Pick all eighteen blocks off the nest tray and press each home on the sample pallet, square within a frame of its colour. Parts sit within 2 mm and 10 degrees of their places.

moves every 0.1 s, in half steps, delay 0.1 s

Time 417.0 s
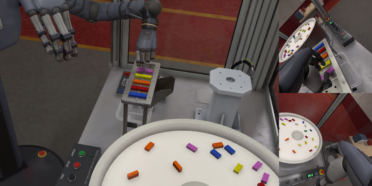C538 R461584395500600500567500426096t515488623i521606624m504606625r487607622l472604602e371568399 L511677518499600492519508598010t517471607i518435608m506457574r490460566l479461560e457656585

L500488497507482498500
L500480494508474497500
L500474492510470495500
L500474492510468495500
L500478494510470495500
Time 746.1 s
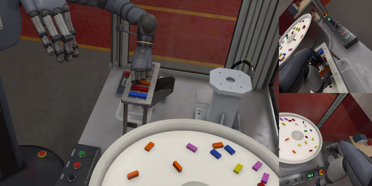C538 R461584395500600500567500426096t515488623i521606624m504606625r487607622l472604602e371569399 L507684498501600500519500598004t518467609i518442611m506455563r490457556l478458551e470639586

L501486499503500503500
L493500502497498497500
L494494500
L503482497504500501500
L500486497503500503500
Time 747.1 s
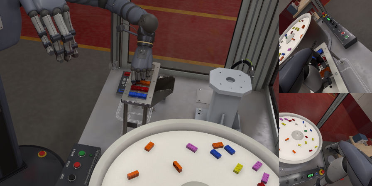C538 R461584395500600500567500426096t515488623i521606624m504606625r487607622l472604602e371569399 L507684498499600502519498598004t518467609i518443611m506455563r490457556l478458551e470639586

L496494502
L503482497503500503500
L500486497503500503500
L493500502497498497500
L494496500
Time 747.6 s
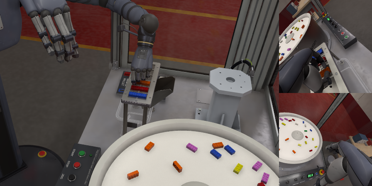C538 R461584395500600500567500426096t515488623i521606624m504606625r487607622l472604602e371569399 L507684498499600501519499598004t518467609i518443611m506455563r490457556l478458551e471637586

L503482497504500501500
L500486497503500503500
L493500502496500499500
L496496502
L503482497504500501500
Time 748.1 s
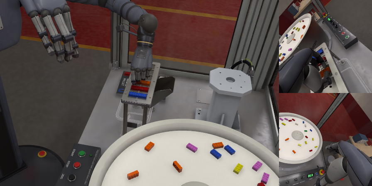C538 R461584395500600500567500426096t515488623i521606624m504606625r487607622l472604602e371569399 L507684498500600500519500598004t518467609i518442611m506455563r490457556l478458551e470638587

hold
L501488499499498499500
L500490500
hold
hold
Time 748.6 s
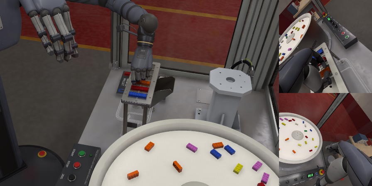C538 R461584395500600500567500426096t515488623i521606624m504606625r487607622l472604602e371569399 L507684498499600501519499598003t518467609i518443611m506455563r490457556l478458551e471637586

hold
Le497512497
Le489540488
Le482560478
Le480564471
L499492499e481564467
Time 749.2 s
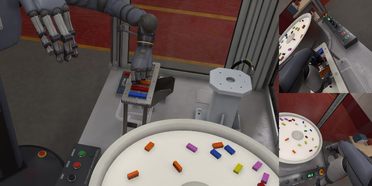C538 R461584395500600500567500426096t515488623i521606624m504606625r487607622l472604602e371569399 L507684498499600501519499598003t518467609i518443611m506455563r490457556l478458551e469645584

Le482562463
Le489542471
hold
hold
L496498502499500499500
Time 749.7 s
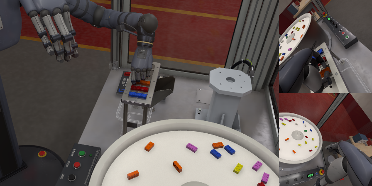C538 R461584395500600500567500426096t515488623i521606624m504606625r487607622l472604602e371569399 L507684498499600501519499598004t518467609i518443611m506455563r490457556l478458551e464657577

L492502503497500497500
L497492500500500500500
L503480497506500503500
L499492499501500501500
L493502502496500499500
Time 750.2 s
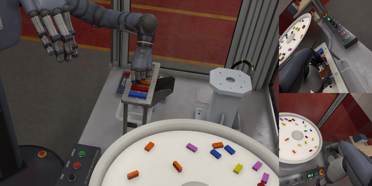C538 R461584395500600500567500426096t515488623i521606624m504606625r487607622l472604602e371569399 L507684498499600502519498598004t518467609i518443611m506455563r490457556l478458551e465657577

L497492500499500499500
L503482497504500501500
L499492499501500501500
L493502502494498497500
L497492500499498499500
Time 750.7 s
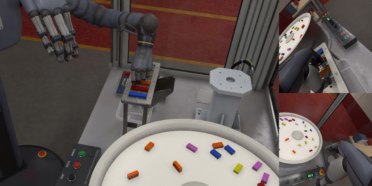C538 R461584395500600500567500426096t515488623i521606624m504606625r487607622l472604602e371569399 L507684498499600501519499598004t519467609i518443611m506455563r490457556l478458551e465657577

L503482497504500501500
L499492499
L493502502497500497500
L497492500499500499500
L503482497504500501500
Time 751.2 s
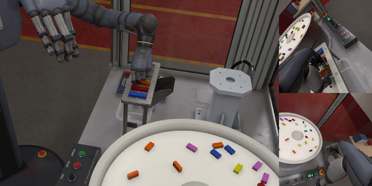C538 R461584395500600500567500426096t515488623i521606624m504606625r487607622l472604602e371569399 L507684498500600500519500598004t518467609i518443611m506455563r490457556l478458551e464657578

L499492499500500500500
L493502502494498497500
L497492500499498499500
L503480497506500503500
L499492499501500501500
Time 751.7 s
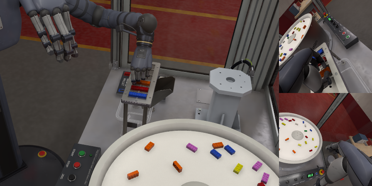C538 R461584395500600500567500426096t515488623i521606624m504606625r487607622l472604602e371569399 L507684498500600500518500598004t518467609i518443611m506455563r490457556l478458551e464657578

L493502502494500497500
L497492500499500499500
L503482497506500503500
L499492499501500501500
L493502502496500496500
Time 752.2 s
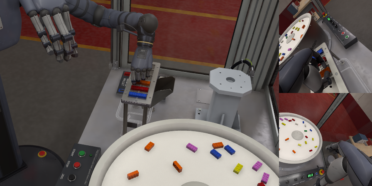C538 R461584395500600500567500426096t515488623i521606624m504606625r487607622l472604602e371569399 L507684498499600502519498598004t519467609i518443611m506455563r490457556l478458551e465656577

L497492500499500499500
L503482497504500501500
L499492499501500501500
L493502502494498497500
L497492500499498499500
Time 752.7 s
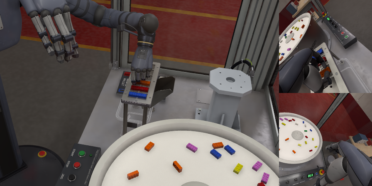C538 R461584395500600500567500426096t515488623i521606624m504606625r487607622l472604602e371569399 L507684498499600502519499598004t519467609i518443611m506455563r490457556l478458551e465656577

L503482497504500501500
L499492499
L493502502497500497500
L497492500499500499500
L503480497503500503500
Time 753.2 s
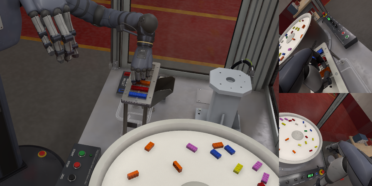C538 R461584395500600500567500426096t515488623i521606624m504606625r487607622l472604602e371569399 L507684498500600500519499598004t518467609i518443611m506455563r490457556l478458551e464657578

L499492499500500500500
L493502502496500496500
L497492500499500499500
L503482497506500503500
L499492499501500501500
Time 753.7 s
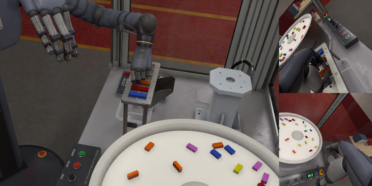C538 R461584395500600500567500426096t515488623i521606624m504606625r487607622l472604602e371569399 L507684498500600500519500598004t518467609i518443611m506455563r490457556l478458551e464657578

L493502502494498497500
L497492500499498499500
L503482497504500501500
L499492499
L493502502496500496500
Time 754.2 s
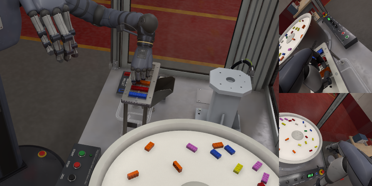C538 R461584395500600500567500426096t515488623i521606624m504606625r487607622l472604602e371569399 L507684498499600502519499598004t519467609i518443611m506455563r490457556l478458551e465656577

L497492500499500499500
L503482497504500501500
L499492499501500501500
L493502502494498497500
L497492500499498499500
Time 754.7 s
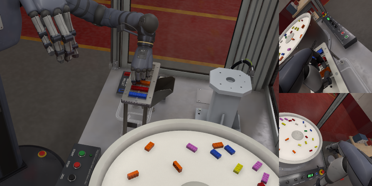C538 R461584395500600500567500426096t515488623i521606624m504606625r487607622l472604602e371569399 L507684498499600502519499598004t519467609i518443611m506455563r490457556l478458551e465656578

L503482497506500503500
L499492499501500501500
L493502502496500496500
L497492500499500499500
L503482497504500501500
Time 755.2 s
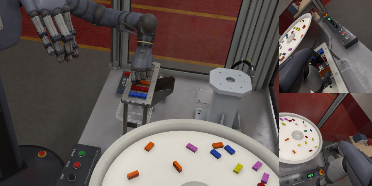C538 R461584395500600500567500426096t515488623i521606624m504606625r487607622l472604602e371569399 L507684498500600500519500598004t518467609i518443611m506455563r490457556l478458551e464656578

L499492499501500501500
L492502503496500499500
L497492500499500499500
L503482497504500501500
L499492499501500499500
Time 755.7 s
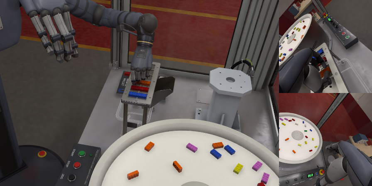C538 R461584395500600500567500426096t515488623i521606624m504606625r487607622l472604602e371569399 L507684498500600500519500598004t518467609i518443611m506455563r490457556l478458551e465656578

L493502502496498496500
L497492500499498499500
L503482497504500504500
L499492499501500501500
L492502503496500496500
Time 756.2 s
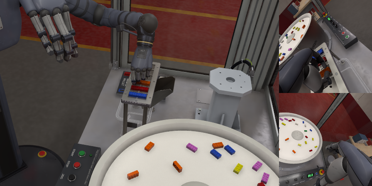C538 R461584395500600500567500426096t515488623i521606624m504606625r487607622l472604602e371569399 L507684498499600502519499598004t519467609i518443611m506455563r490457556l478458551e465656578

L497492500499500499500
L503482497506500503500
L499492499501500501500
L493502502494500497500
L497492500499500499500
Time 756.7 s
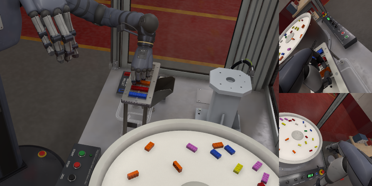C538 R461584395500600500567500426096t515488623i521606624m504606625r487607622l472604602e371569399 L507684498499600501519499598004t519467609i518443611m506455563r490457556l478458551e465656578

L503482497506500503500
L499492499503500500500
L492502503496498496500
L497492500499500499500
L503480497506500503500
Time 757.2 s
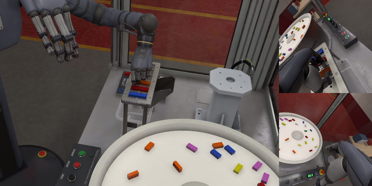C538 R461584395500600500567500426096t515488623i521606624m504606625r487607622l472604602e371569399 L507684498501600500518500598004t518467609i518443611m506455563r490457556l478458551e464656579

L503484497501500501500
L500490500
L497492500
hold
hold
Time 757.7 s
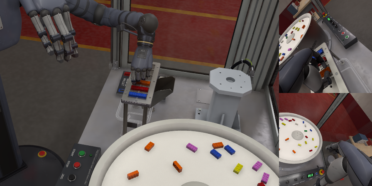C538 R461584395500600500567500426096t515488623i521606624m504606625r487607622l472604602e371569399 L507684498499600501519499598003t519467609i518443611m506455563r490457556l478458551e465655578

L494500500499500499500
L492502503497500497500
L497490500500500500500
L503480497506500503500
L499492499501500501500
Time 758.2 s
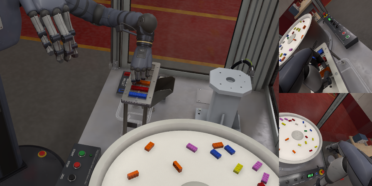C538 R461584395500600500567500426096t515488623i521606624m504606625r487607622l472604602e371569399 L507684498500600500519500598004t518467609i518443611m506455563r490457556l478458551e465656579

L493502502494498497500
R494498500 L497492500499500499500
L503480497506500503500
L499492499501500501500
L492502503496500496500
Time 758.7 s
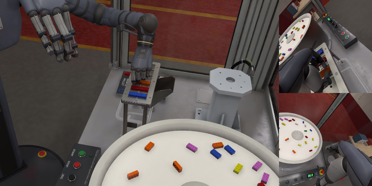C538 R461584395500600500567500426096t515488623i521606624m504606625r487607622l472604602e371569399 L507684498499600502519498598003t519467609i518443611m506455563r490457556l478458551e466655578

L497492500499500499500
L503480497506500503500
L499492499501500501500
L492502503494500497500
L497492500499500499500
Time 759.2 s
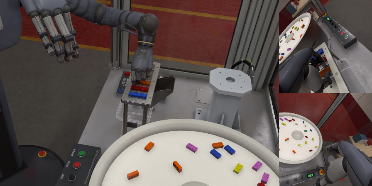C538 R461584395500600500567500426096t515488623i521606624m504606625r487607622l472604602e371569399 L507684498499600502519499598004t519467609i518443611m506455563r490457556l478458551e465655578

L503482497504500501500
L499492499
L492502503496498496500
L497492500499498499500
L503482497506500503500
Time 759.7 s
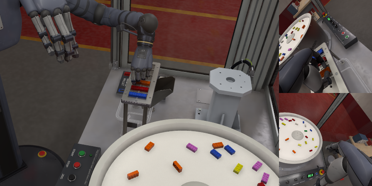C538 R461584395500600500567500426096t515488623i521606624m504606625r487607622l472604602e371569399 L507684498501600500519500598004t519467609i518443611m506455563r490457556l478458551e464656579

L499492499501500501500
L492502503494500497500
L497492500499500499500
L503482497506500503500
L499492499501500501500
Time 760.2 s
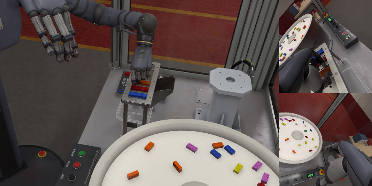C538 R461584395500600500567500426096t515488623i521606624m504606625r487607622l472604602e371569399 L507684498500600500519500598004t518467609i518443611m506455563r490457556l478458551e465655579

L492502503496500496500
L497492500499500499500
L503482497506500503500
L499492499501500501500
L492502503494500497500
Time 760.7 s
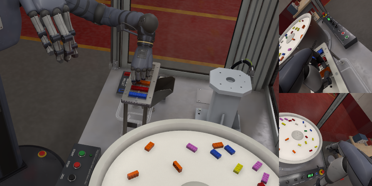C538 R461584395500600500567500426096t515488623i521606624m504606625r487607622l472604602e371569399 L507684498499600502519498598004t519467609i518443611m506455563r490457556l478458551e466655578

L497492500499500499500
L503482497504500501500
L499492499500500500500
L492502503496498496500
L497492500499498499500
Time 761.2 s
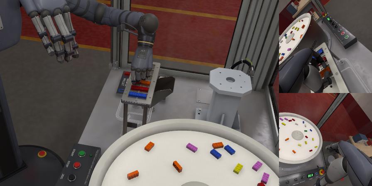C538 R461584395500600500567500426096t515488623i521606624m504606625r487607622l472604602e371569399 L507684498499600501519499598004t519467609i518443611m506455563r490457556l478458551e465655579

L503482497506500503500
L499492499501500501500
L492502503496500496500
L497492500499500499500
L503482497504500504500
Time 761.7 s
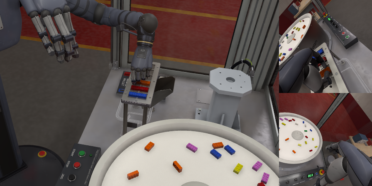C538 R461584395500600500567500426096t515488623i521606624m504606625r487607622l472604602e371569399 L507684498501600500518500598003t518467609i518442611m506455563r490457556l478458551e464655579

L499492499501500501500
L492502503496500496500
L497492500499500499500
L503482497506500503500
L499492499501500501500
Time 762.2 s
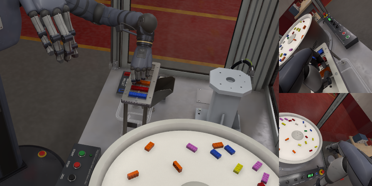C538 R461584395500600500567500426096t515488623i521606624m504606625r487607622l472604602e371569399 L507684498500600500519500598004t518467609i518443611m506455563r490457556l478458551e465655579

L492502503496500496500
L497492500499500499500
L503482497506500503500
L499492499501500501500
L492502503496498496500
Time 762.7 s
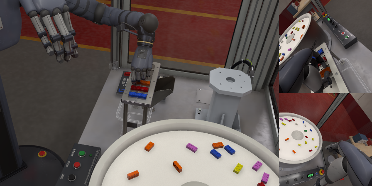C538 R461584395500600500567500426096t515488623i521606624m504606625r487607622l472604602e371569399 L507684498499600502519498598003t519467609i518443611m506455563r490457556l478458551e466654579

L497492500499498499500
L503482497504500504500
L499492499501500501500
L492502503496500496500
L497492500499500499500
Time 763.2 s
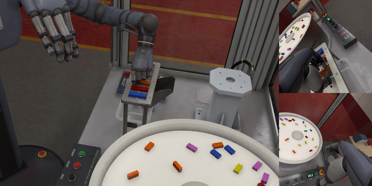C538 R461584395500600500567500426096t515488623i521606624m504606625r487607622l472604602e371569399 L507684498499600502519499598004t519467609i518443611m506455563r490457556l478458551e466654579

L503482497504500504500
L499492499500500500500
L492502503496500496500
L497492500500500497500
L503482497506500503500
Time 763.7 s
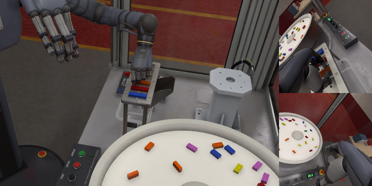C538 R461584395500600500567500426096t515488623i521606624m504606625r487607622l472604602e371569399 L507684498500600500519500598003t518467609i518442611m506455563r490457556l478458551e465655579

L499492499501500501500
L492502503494498497500
L497492500499498499500
L503482497506500503500
L499492499501500501500
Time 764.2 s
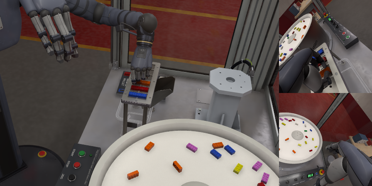C538 R461584395500600500567500426096t515488623i521606624m504606625r487607622l472604602e371569399 L507684498500600500518500598004t518467609i518443611m506455563r490457556l478458551e465654579

L492502503496500496500
L497492500499500499500
L503482497504500504500
L499492499500500500500
L492502503494500495500
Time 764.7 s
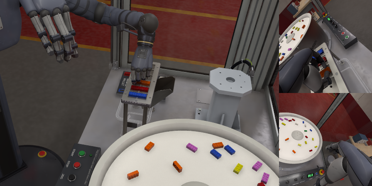C538 R461584395500600500567500426096t515488623i521606624m504606625r487607622l472604602e371569399 L507684498498600502519498598003t519467609i518443611m506455563r490457556l478458551e466654579

L497492500499500499500
L503482497504500504500
L499492499501500501500
L492502503496500496500
L497492500500500497500
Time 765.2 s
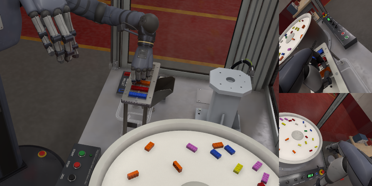C538 R461584395500600500567500426096t515488623i521606624m504606625r487607622l472604602e371569399 L507684498499600501519499598004t519467609i518443611m506455563r490457556l478458551e466654579

L504482496506500503500
L503484497
L500490500499498499500
L497492500
hold
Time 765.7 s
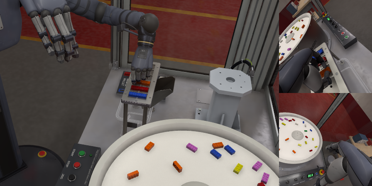C538 R461584395500600500567500426096t515488623i521606624m504606625r487607622l472604602e371569399 L507684498499600502519498598003t519467609i518443611m506455563r490457556l478458551e466654579

L499492499499500499500
hold
hold
L494500500499500499500
L492504503497500497500
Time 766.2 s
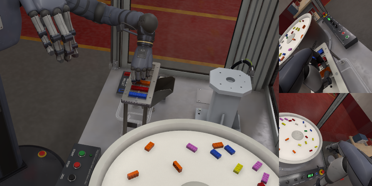C538 R461584395500600500567500426096t515488623i521606624m504606625r487607622l472604602e371569399 L507684498500600501519499598003t519467609i518443611m506455563r490457556l478458551e466654579

L497492500501500501500
L503482497506500505500
L499492499501500501500
L492502503496500496500
L497492500499500499500
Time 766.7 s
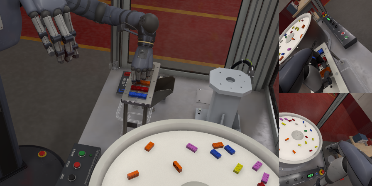C538 R461584395500600500567500426096t515488623i521606624m504606625r487607622l472604602e371569399 L507684498499600501519499598004t519467609i518443611m506455563r490457556l478458551e466654579

L503482497504500504500
L499492499501500501500
L492502503496498496500
L497492500499498499500
L503482497504500504500
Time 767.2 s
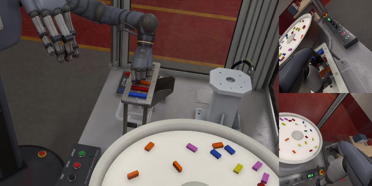C538 R461584395500600500567500426096t515488623i521606624m504606625r487607622l472604602e371569399 L507684498500600500518500598004t519467609i518442611m506455563r490457556l478458551e465654580

L499492499501500501500
L492502503497500495500
L497492500500500497500
L503482497504500504500
L499492499501500501500
